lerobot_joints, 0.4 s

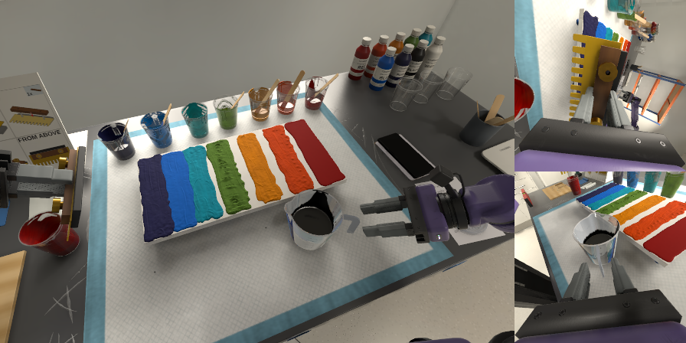R joints 66 113 98 135 132 59 -101, 340 -254 102, 20 82 -53, 97 -24 0, 40. L joints 123 102 65 112 113 87 -3, 425 330 183, 22 -82 -53, 14 -52 85, 27. Torso joints 616. Base. Head -5 52. Camera 125 -6 565, 61 -5 -79, -9 -100 0
{"right_j1.pos": 65.6, "right_j2.pos": 113.1, "right_j3.pos": 98.3, "right_j4.pos": 135.1, "right_j5.pos": 132.5, "right_j6.pos": 58.5, "right_j7.pos": -101.0, "right_grip.pos": 43, "left_j1.pos": 123.1, "left_j2.pos": 101.7, "left_j3.pos": 64.8, "left_j4.pos": 111.8, "left_j5.pos": 113.5, "left_j6.pos": 87.3, "left_j7.pos": -2.9, "left_grip.pos": 29, "t1.pos": 616.0, "forward.pos": 0.0, "left.pos": 0.0, "turn_left.pos": 0.0, "pan.pos": -5.0, "tilt.pos": 52.1}

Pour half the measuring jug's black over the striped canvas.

{"right_j1.pos": 64.5, "right_j2.pos": 108.5, "right_j3.pos": 96.6, "right_j4.pos": 137.5, "right_j5.pos": 130.9, "right_j6.pos": 49.5, "right_j7.pos": -94.4, "right_grip.pos": 43, "left_j1.pos": 123.1, "left_j2.pos": 101.8, "left_j3.pos": 64.8, "left_j4.pos": 111.8, "left_j5.pos": 113.6, "left_j6.pos": 87.3, "left_j7.pos": -2.9, "left_grip.pos": 0, "t1.pos": 616.2, "forward.pos": 0.0, "left.pos": 0.0, "turn_left.pos": 0.0, "pan.pos": -4.9, "tilt.pos": 51.9}
